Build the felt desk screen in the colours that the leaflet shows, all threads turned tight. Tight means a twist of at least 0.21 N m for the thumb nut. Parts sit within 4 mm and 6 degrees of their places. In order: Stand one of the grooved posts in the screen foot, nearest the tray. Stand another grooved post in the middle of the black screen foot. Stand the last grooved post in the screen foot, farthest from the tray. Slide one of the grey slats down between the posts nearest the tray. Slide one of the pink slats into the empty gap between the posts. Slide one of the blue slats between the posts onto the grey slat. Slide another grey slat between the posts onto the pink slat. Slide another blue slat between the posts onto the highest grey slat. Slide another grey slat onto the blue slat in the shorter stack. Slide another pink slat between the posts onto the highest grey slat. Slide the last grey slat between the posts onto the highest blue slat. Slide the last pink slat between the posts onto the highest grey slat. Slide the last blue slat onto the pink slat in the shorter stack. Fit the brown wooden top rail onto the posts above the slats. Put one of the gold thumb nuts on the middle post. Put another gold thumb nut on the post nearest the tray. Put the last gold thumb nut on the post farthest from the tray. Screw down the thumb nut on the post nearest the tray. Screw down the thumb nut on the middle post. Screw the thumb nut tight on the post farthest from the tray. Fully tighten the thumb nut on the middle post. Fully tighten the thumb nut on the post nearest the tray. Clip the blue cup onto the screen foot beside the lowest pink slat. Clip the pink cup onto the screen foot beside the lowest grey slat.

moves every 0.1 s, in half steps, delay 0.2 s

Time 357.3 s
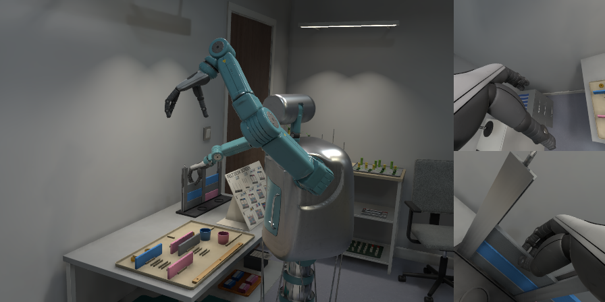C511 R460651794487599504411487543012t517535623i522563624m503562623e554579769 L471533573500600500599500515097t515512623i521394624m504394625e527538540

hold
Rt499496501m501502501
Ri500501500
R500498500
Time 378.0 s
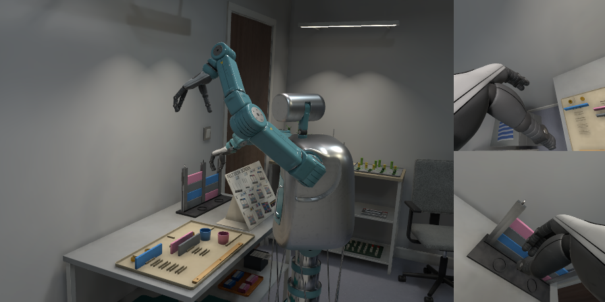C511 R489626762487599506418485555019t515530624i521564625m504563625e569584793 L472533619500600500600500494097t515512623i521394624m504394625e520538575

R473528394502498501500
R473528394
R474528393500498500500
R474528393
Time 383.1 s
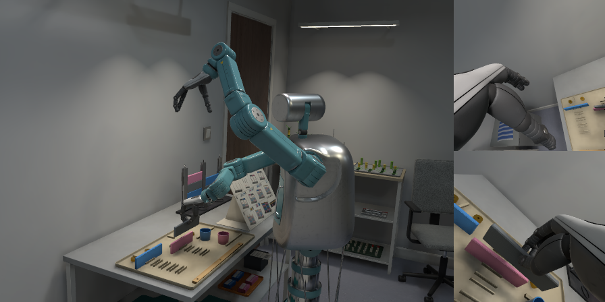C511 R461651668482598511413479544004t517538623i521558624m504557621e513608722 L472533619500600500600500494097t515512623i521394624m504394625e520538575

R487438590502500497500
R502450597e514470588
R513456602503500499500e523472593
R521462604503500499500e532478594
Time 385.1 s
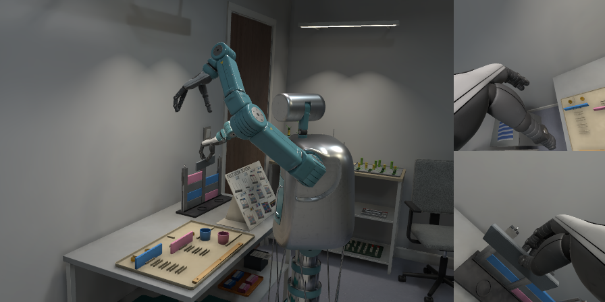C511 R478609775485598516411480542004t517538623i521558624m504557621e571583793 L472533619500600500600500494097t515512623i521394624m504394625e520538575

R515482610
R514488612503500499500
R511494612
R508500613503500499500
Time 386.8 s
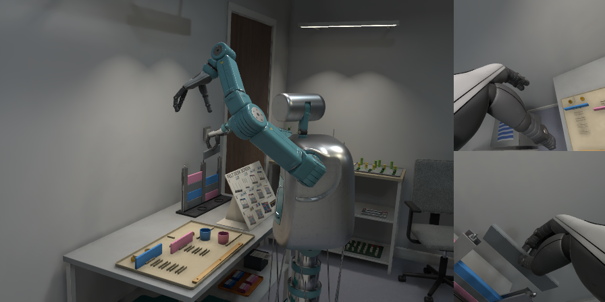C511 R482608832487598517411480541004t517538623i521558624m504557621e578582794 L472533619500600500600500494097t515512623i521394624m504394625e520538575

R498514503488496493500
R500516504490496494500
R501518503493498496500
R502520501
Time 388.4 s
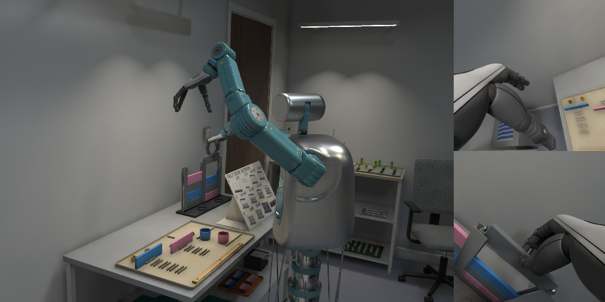C511 R482618833487599501409488540004t517538623i521558624m504556621e575583794 L472533619500600500600500494097t515512623i521394624m504394625e520538575

R502506501
hold
hold
R500512500
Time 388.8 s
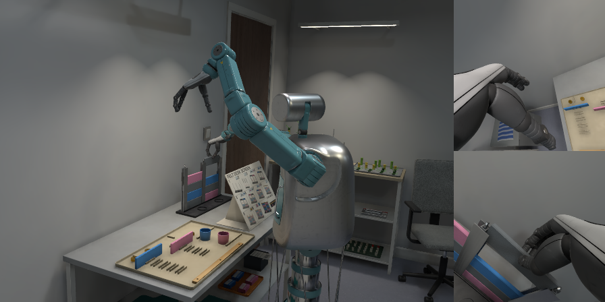C511 R483621833486599499409488540004t517538623i521558624m504556621e576584794 L472533619500600500600500494097t515512623i521394624m504394625e520538575

R500528500
R500548500
R500560500
R500558500
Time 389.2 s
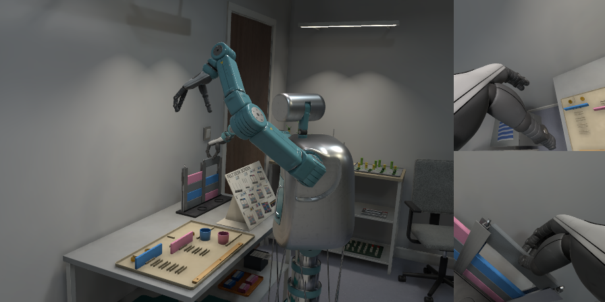C511 R483625833487599499409488540004t517538623i521558624m504556621e576584794 L472533619500600500600500494097t515512623i521394624m504394625e520538575

R500548500
R500534500
R500526500
R500514500
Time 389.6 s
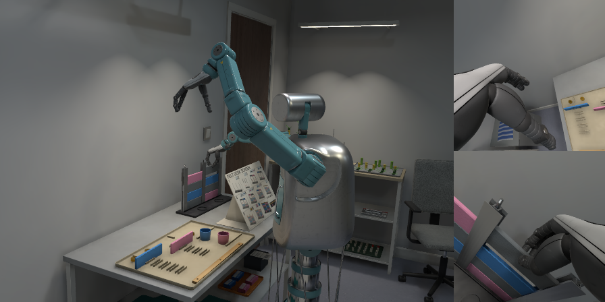C511 R482636833486599499409488540004t517538623i521558624m504556621e576586794 L472533619500600500600500494097t515512623i521394624m504394625e520538575

hold
hold
hold
R500500500
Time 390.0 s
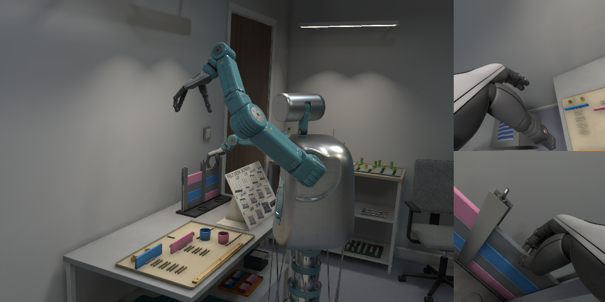C511 R483638833487599499409488540004t517538623i521558624m504556621e576586793 L472533619500600500600500494097t515512623i521394624m504394625e520538575

Rt501507498i500496499m500497499
Rt499500500i500499500m500499500
Rt500499500i500501500m500501500
Rt500499500i500502500m500502500
Rt500499500i500503500m500503500
Rt500498500i500503500m500503500
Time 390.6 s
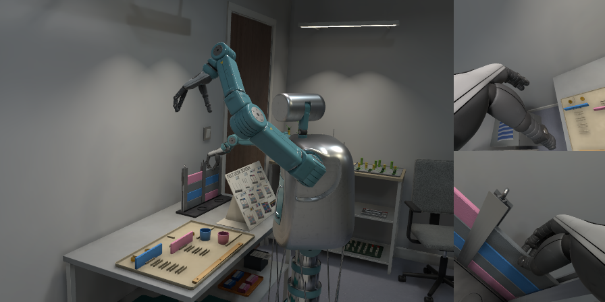C511 R483638833486599499409488540007t517536623i521559624m504558622e576586793 L472533619500600500600500494097t515512623i521394624m504394625e520538575

Rt499491501i500507501m500508502
Rt499490501i500507501m500508503
hold
Rt499495501i500503501m500504502
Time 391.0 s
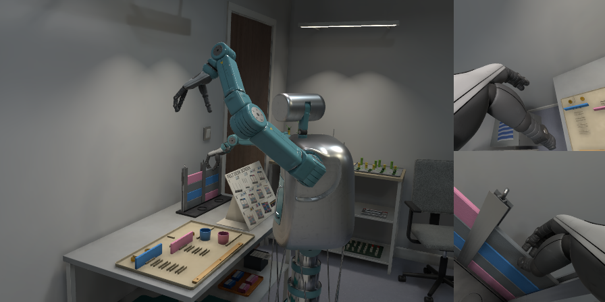C511 R483638833486599499409488540020t516530624i522566625m504565623e576586793 L472533619500600500600500494097t515512623i521394624m504394625e520538575

Rt500497500
hold
R500492500t500499500
R500480500i500501500
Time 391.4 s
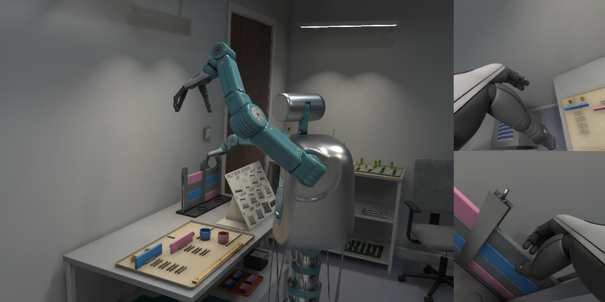C511 R483638833487599499409488540029t515525624i522569626m504569625e576586793 L472533619500600500600500494097t515512623i521394624m504394625e520538575

R500456500
R500432500
R500410500
R500398500
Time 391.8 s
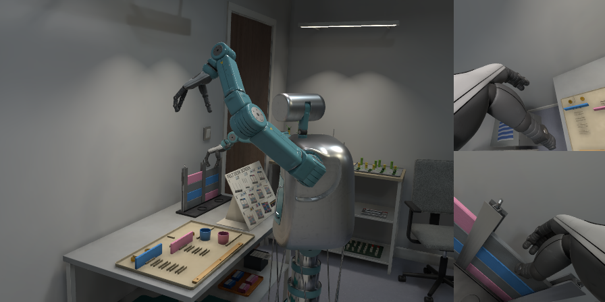C511 R482630833486599499409488540030t515524624i522569626m504569625e576585794 L472533619500600500600500494097t515512623i521394624m504394625e520538575

R498402492
R494418475
R485446448
R477480423501500498500
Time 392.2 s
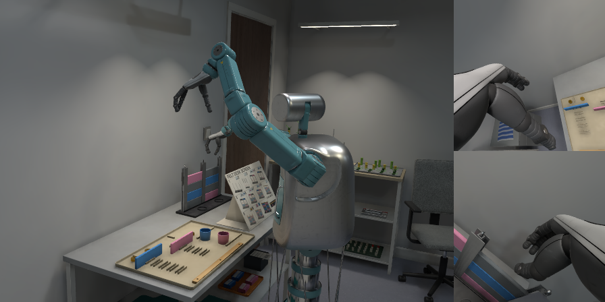C511 R482610831486599499409488541030t515524625i522570626m504569625e574583793 L472533619500600500600500494097t515512623i521394624m504394625e520538575

R473504406
R473518399
R472520396498500499500
R471522393
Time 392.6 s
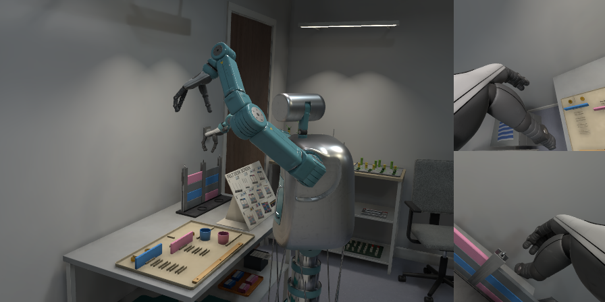C511 R477608812487599500409488541030t515524625i522570626m504569625e574583793 L472533619500600500600500494097t515512623i521394624m504394625e520538575

R471520393498500499500e474508496
R473522394499500497500e466508494
R475522396e459508491
R475524396
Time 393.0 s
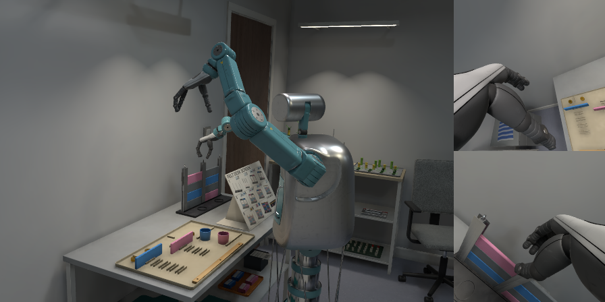C511 R470613787488599500409489541030t515524625i522570626m504569625e569585792 L472533619500600500600500494097t515512623i521394624m504394625e520538575

R476522394
R477524395499502497500
R480526394
R482526395499500497500
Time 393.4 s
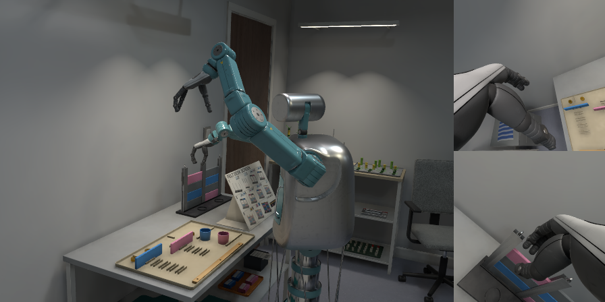C511 R465618764489599500410490542030t515524625i522570626m504569625e558588789 L472533619500600500600500494097t515512623i521394624m504394625e520538575

R482526395499500497500
R482526395e430516457
R483528394501500498500e432512454
R482526395501500498500e429518443
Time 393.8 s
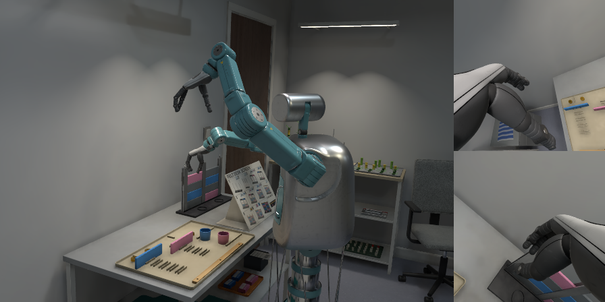C511 R462623745491600500410492542030t515524625i522570626m504569625e544592782 L472533619500600500600500494097t515512623i521394624m504394625e520538575

R482526395499502497500e431520437
R483528394499502497500e434518432
R483528394499500497500
R482526395499500497500
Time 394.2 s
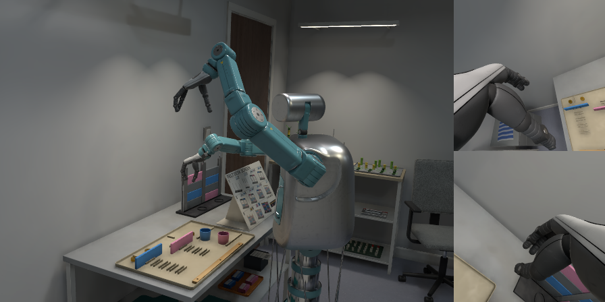C511 R458629722493600500410493543030t515524625i522570626m504569625e529596768 L472533619500600500600500494097t515512623i521394624m504394625e520538575

R484526396
R485526395501500498500
R485528395501500498500e459508409
R485532395499502497500e466506406
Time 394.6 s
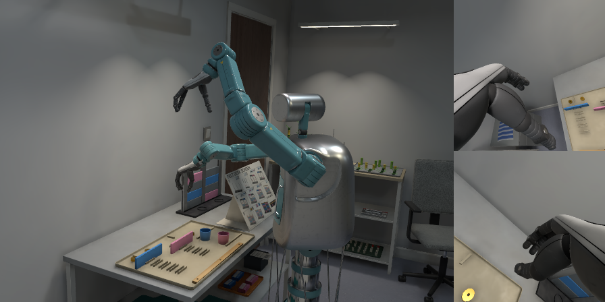C511 R455635699494600500410495543030t515524625i522570626m504569625e518600751 L472533619500600500600500494097t515512623i521394624m504394625e520538575

R489538399
R499552406499502497500
R508568418
R516578428499500497500
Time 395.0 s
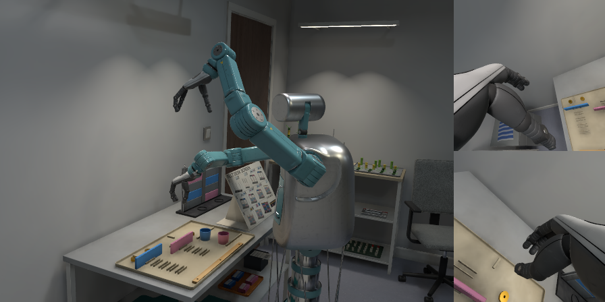C511 R453643678497600500411497545030t515524625i522570626m504569625e512603731 L472533619500600500600500494097t515512623i521394624m504394625e520538575

R522582441500500496500
R523580451499502497500e510532452
R516566465499502497500
R509548482
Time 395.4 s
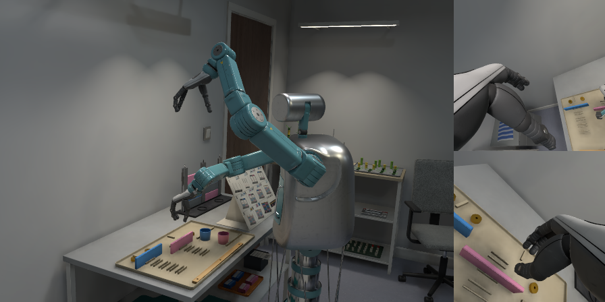C511 R457660664500600500411499545030t515524625i522570626m504569625e514611718 L472533619500600500600500494097t515512623i521394624m504394625e520538575

R504530493
hold
hold
R500500500
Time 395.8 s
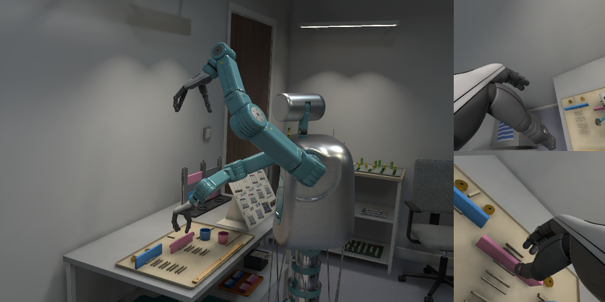C511 R458667662501600500411500546030t515524625i522570626m504569625e515613715 L472533619500600500600500494097t515512623i521394624m504394625e520538575

hold
R500506500t500502500i499498500
R502518501499500502500t500506499i499495499m501498500
R502530501t500503500i500497500
R502534501t500504499i500497499
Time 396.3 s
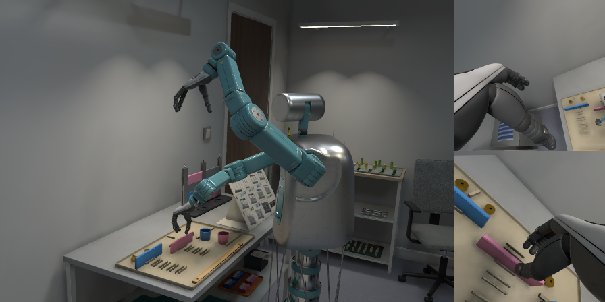C511 R458670662500600500411500546025t515527624i521567625m504568625e515614715 L472533619500600500600500494097t515512623i521394624m504394625e520538575

R500532500t501508498i500494499m500497499
R500530500t500501500i500498500m500499500
R500522500t500505499i500496499m500498499
Rt499496502i500503501m500500501
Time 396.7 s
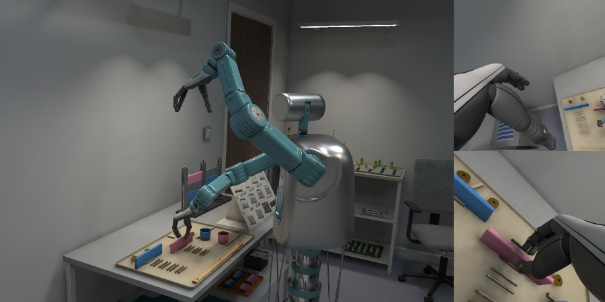C511 R458677662500600500411500546017t516532623i521563625m504566625e517617714 L472533619500600500600500494097t515512623i521394624m504394625e520538575

R500502500t499496501
hold
Rt500498500
Rt501509499i501492498m500493498
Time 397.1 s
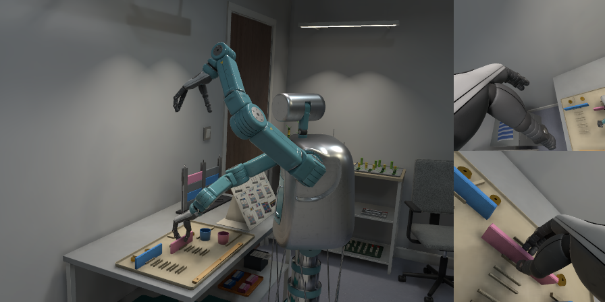C511 R458677662500600500411500546022t515528624i521565626m504566626e517618714 L472533619500600500600500494097t515512623i521394624m504394625e520538575

Rt502514497m500492497
Rt502514497i500492498m500492497
Rt502513496i499492497m500492496
Rt502514495i499492497m500492496
Rt502515494
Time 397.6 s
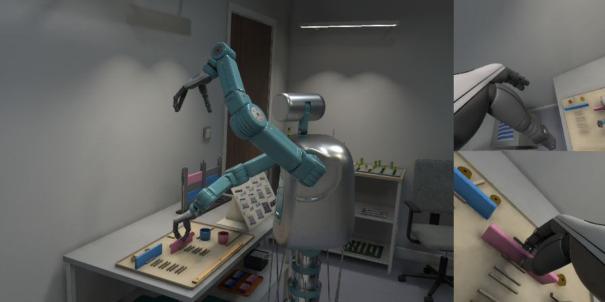C511 R458677662500600500411500546006t516538623i522559624m504559623e517618714 L472533619500600500600500494097t515512623i521394624m504394625e520538575

Rm500492496
hold
hold
hold
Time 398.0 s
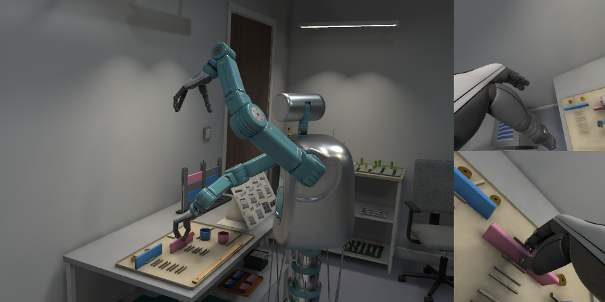C511 R458677662500600500411500545004t516539623i521558624m504557623e517618714 L472533619500600500600500494097t515512623i521394624m504394625e520538575

R500486500
R500468500
R500442504e486472515
R497422512e481462524
R492408528501500498500e481458535
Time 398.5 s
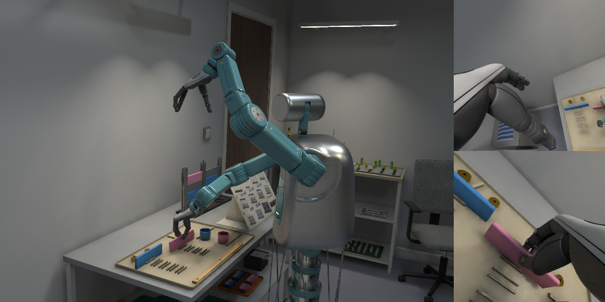C511 R458673662500600500411500546003t517539623i521558624m504556622e516615716 L472533619500600500600500494097t515512623i521394624m504394625e520538575

R489406545504500498500e483456543
R488406558
R490412566502498497500
R498422576502498497500
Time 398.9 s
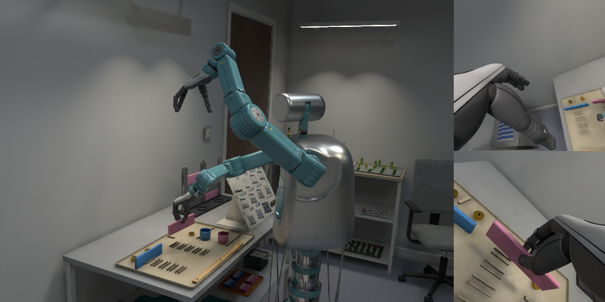C511 R456651671500600501411499546003t517539623i521558624m504556622e512606725 L472533619500600500600500494097t515512623i521394624m504394625e520538575

R505432585
R513446594503500499500e514472584
R518458600
R521464604
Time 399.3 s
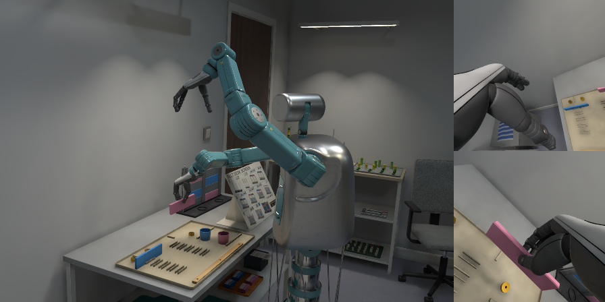C511 R457637686501600502411500545003t517539623i521558624m504556622e514600741 L472533619500600500600500494097t515512623i521394624m504394625e520538575

R524468603501500498500
R525470604
R525470604502500497500e550478580
R524468603
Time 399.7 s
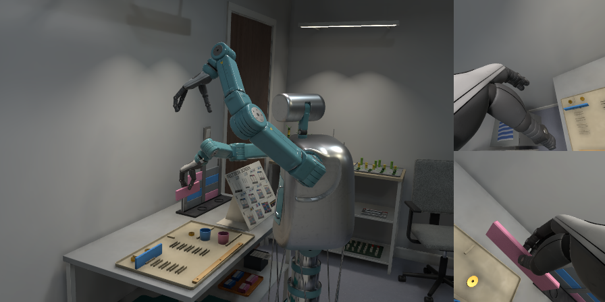C511 R462629711501600503410500544003t517539623i521558624m504556622e522597760 L472533619500600500600500494097t515512623i521394624m504394625e520538575

R524468603
R524470603
R524470603
R525468604501500498500
